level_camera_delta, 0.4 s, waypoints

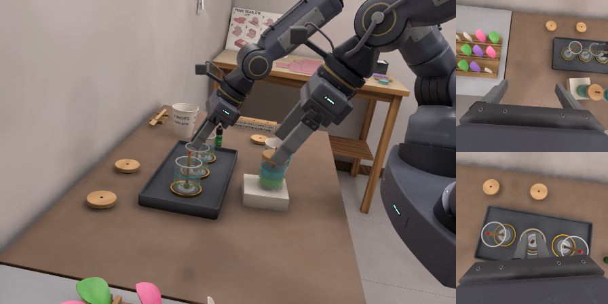R -28 361 904, -48 88 -5, -12 0 99, 16. L 115 232 613, -47 88 7, 15 0 99, 100. Base. Camera 462, 5 39 92, 99 -12 0

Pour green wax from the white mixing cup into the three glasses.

R512470504500499500500 L500500500 B500500500
